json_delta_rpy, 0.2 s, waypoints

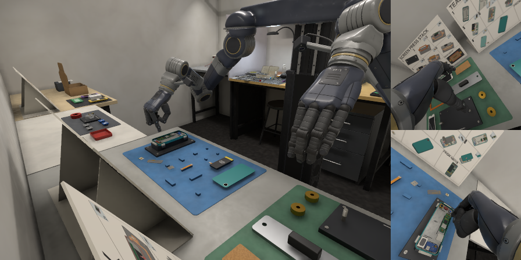R 453 -271 77, 0 0 -100, 100 0 0, 0, tips 21 44 81, 18 48 125, 6 44 74, -10 40 66, -22 39 60. L 430 268 193, 0 0 -100, -100 0 0, 96, tips 15 12 123, 21 -106 124, 4 -106 125, -13 -107 122, -28 -104 102. Base. Camera 836 436 386, -57 -73 -38, -77 63 -5

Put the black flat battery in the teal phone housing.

{"right": {"position": {"x": 0.2, "y": 0.9, "z": 6.3}, "rotation": {"roll": 0.0, "pitch": 0.0, "yaw": 0.2}, "thumb": {"thumb_x": 0.5, "thumb_y": -0.3, "thumb_z": -0.7}, "index": {"index_x": -0.4, "index_y": 0.5, "index_z": -0.2}, "middle": {"middle_x": -0.1, "middle_y": -0.3, "middle_z": 0.7}, "ring": {"ring_x": -0.1, "ring_y": -0.2, "ring_z": 0.1}, "little": {"little_x": 0.1, "little_y": 0.0, "little_z": -0.1}}, "left": {"position": {"x": 0.0, "y": 0.1, "z": 0.0}, "rotation": {"roll": 0.0, "pitch": -0.1, "yaw": 0.0}}, "base": {"forward": -0.2, "left": -0.1, "turn_left": 0.0}}
